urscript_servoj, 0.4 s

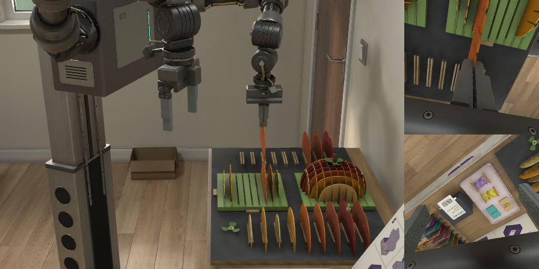R joints 139 45 -131 117 -73 27 154, 454 -355 448, 0 0 -100, 0 100 0, 110. L joints 97 30 -116 116 -67 -4 106, 455 220 222, 0 1 -100, -92 -40 0, 1. Torso joints 888. Base. Camera 984 -1386 888, -39 84 -39, 91 42 -2
servoj([2.4214, 0.7910, -2.2819, 2.0452, -1.2701, 0.4765, 2.6883]) # right
rq_move(0) # right
servoj([1.6939, 0.5304, -2.0332, 2.0178, -1.1691, -0.0731, 1.8558]) # left
rq_move(252) # left
set_torso([0.888])
set_base([0.000, 0.000, 0.0000])

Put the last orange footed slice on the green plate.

servoj([2.4229, 0.7897, -2.2809, 2.0445, -1.2709, 0.4789, 2.6889]) # right
servoj([1.6291, 0.2819, -2.0013, 2.0156, -1.1720, -0.1207, 2.1037]) # left
rq_move(255) # left
set_base([0.000, 0.000, -0.0001])
